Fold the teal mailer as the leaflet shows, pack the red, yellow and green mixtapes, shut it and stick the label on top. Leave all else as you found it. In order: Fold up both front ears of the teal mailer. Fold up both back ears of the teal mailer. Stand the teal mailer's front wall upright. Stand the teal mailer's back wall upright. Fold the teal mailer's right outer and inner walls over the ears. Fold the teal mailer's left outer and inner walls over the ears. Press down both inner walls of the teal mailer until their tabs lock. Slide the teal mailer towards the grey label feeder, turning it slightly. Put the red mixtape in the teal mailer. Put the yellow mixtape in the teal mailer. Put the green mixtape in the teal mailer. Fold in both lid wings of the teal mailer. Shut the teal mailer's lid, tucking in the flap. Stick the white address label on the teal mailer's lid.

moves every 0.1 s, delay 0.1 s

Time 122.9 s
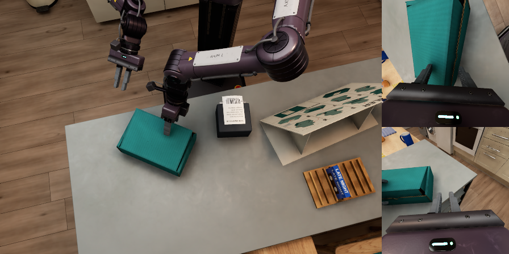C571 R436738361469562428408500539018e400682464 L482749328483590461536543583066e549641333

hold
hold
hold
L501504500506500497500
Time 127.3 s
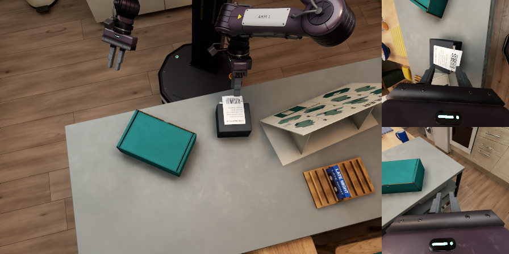C571 R429738382469562428408500539018e393682485 L538739359502581441497559581051e575637354

hold
hold
hold
L500518499
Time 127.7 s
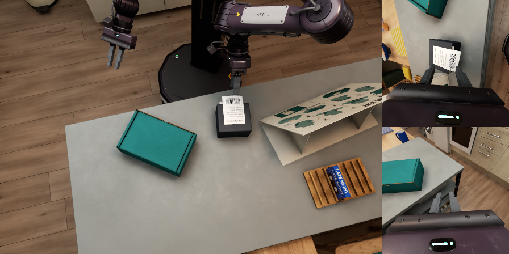C571 R429738382469562428408500539018e393682486 L538739359502581441497559581051e574637355

L500535498e511525502
L500534495e519523503
L501524492e517510505
L501517490e513502504
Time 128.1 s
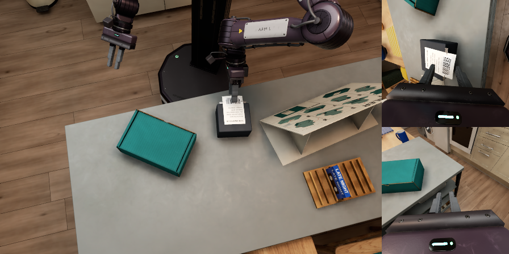C571 R428738382469562428408500539018e393682486 L538751357502581441497559581051e578645355

L501513491e510500504
L500505494e509499503
L500497497e509498504
L499492498e510498504
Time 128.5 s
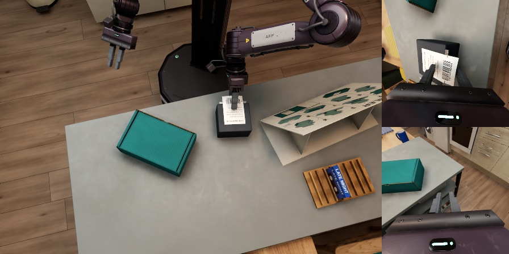C571 R429738382469562428408500539018e393682486 L538756353502581441497559581051e583647357

L500489498e513498505
L501488498e513499506
L501490498500500500478e512501506
L500497504e509508505
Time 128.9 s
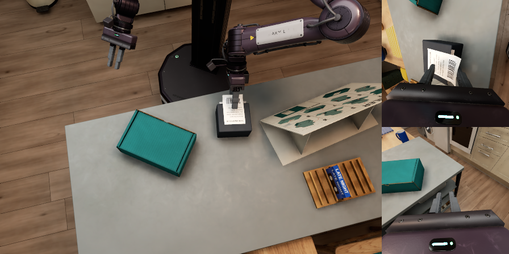C571 R429738382469562428408500539018e393682486 L538751352502581441497559581051e589646359

L500504509e506513505
L500504507e503509503
L500501503
hold
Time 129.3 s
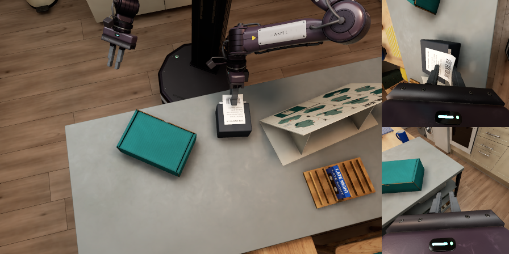C571 R429738382469562428408500539018e393682485 L538752354502581441497559581030e592650361

L500499501500500500490
hold
L500500502500500500493
L500503505
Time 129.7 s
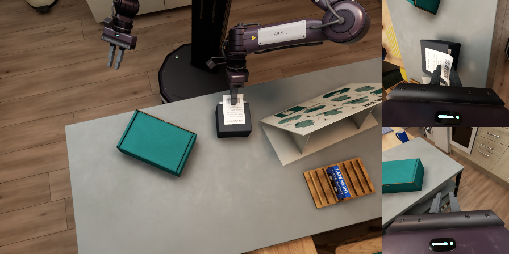C571 R429738382469562428408500539018e393682485 L538752354502581441497559581013e593650361

L500504507e500508502
L500503506
hold
hold
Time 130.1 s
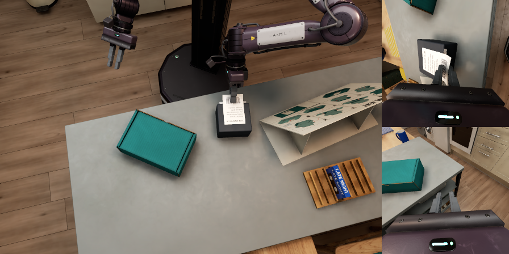C571 R429738382469562428408500539018e393682485 L538754356502581441497559581012e593652362

L500499500500500500487
hold
hold
hold
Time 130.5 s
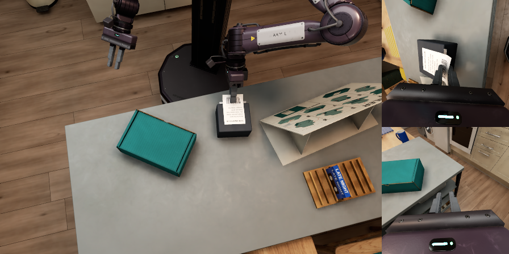C571 R429738382469562428408500539018e393682485 L538754356502581441497559581006e593652361

hold
hold
hold
hold
L501488500
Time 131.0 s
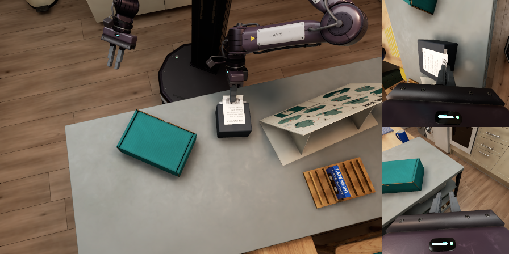C571 R429738382469562428408500539018e393682485 L538754356502581441497559581000e593652361

L501476497
L501472494
L501471495
L501472492
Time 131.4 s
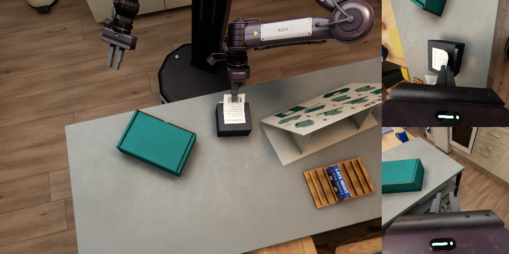C571 R429738382469562428408500539018e393682485 L538744353502581442497558581000e597651364

L499472489e504486502
L491470486499501500500e494483494
L482471484497503500500e482479489
Re499502500 L467481483495506501500e471488484
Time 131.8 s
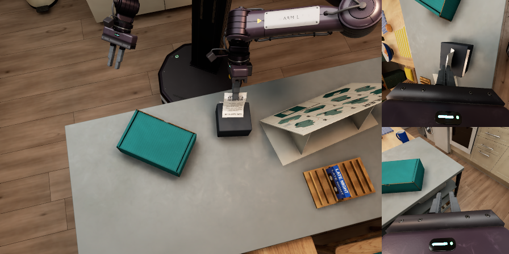C571 R429738382469562428408500539018e393682485 L536731348501580440498560580000e598646364

L455493483494508501500e463501483
L449497484494509501500e461505485
L448498484493509502500e464504487
L450500484493509502500e467503491
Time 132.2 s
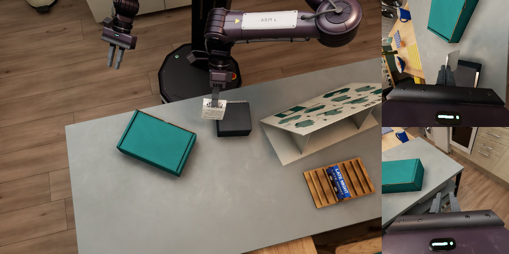C571 R428738382469562428408500539018e393682485 L515728340492575434506566575000e583643357

L450500484493509502500e469502493
L450499485493509502500e470501495
L450499484493510501500e472499496
L450499484493510501500e471496498
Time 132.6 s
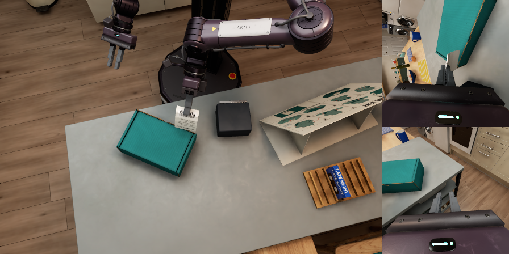C571 R429738382469562428408500539018e393682485 L493728332482567428515574566000e568644353

L450499484493509502500e468493499
L450499484493509502500e466492502
L454499485494509502500
L472498491496506501500
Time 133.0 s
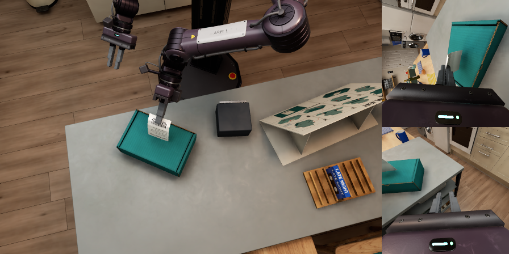C571 R428738382469562428408500539018e393682485 L470728324471559425522580555000e554642353

hold
L502499500
hold
L502501501
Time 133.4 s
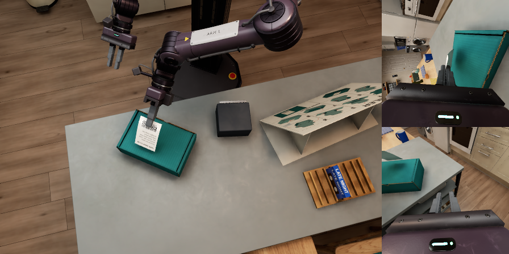C571 R428738382469562428408500539018e393682485 L465728323468558425523582553000e549641353

L502511502
L502520503
L503524505
L504523506499500501500
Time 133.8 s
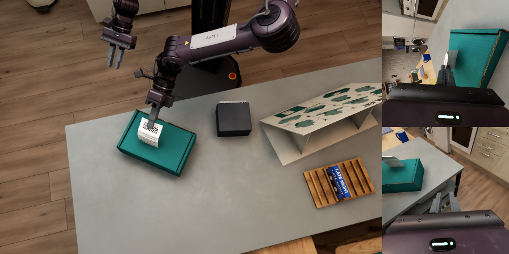C571 R428738382469562428408500539018e393682485 L466734323468558425523582553000e548644354

L505522508497501502500
L505521509496501502500e486508504
L505522509495500502500e482510504
L503520507495500502514
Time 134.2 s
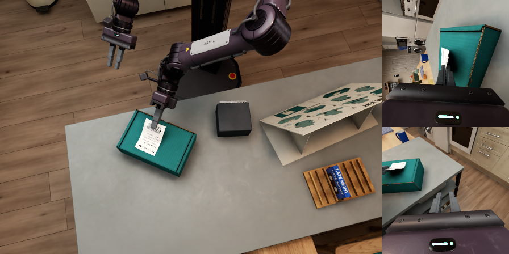C571 R428738382469562428408500539018e393682486 L467745327466553423522585549000e544648355

L502511504
hold
hold
hold
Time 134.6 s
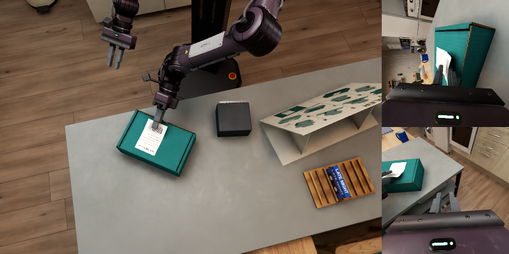C571 R428738382469562428408500539018e393682486 L468749328465550421520587546014e539651356

hold
L501499500
L500497499
L500494499
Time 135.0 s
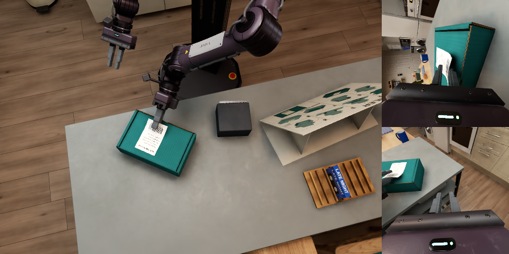C571 R428738382469562428408500539018e393682486 L468749328465550421521586546014e539651356

L503494505
L507496512
L508497516
L507497515
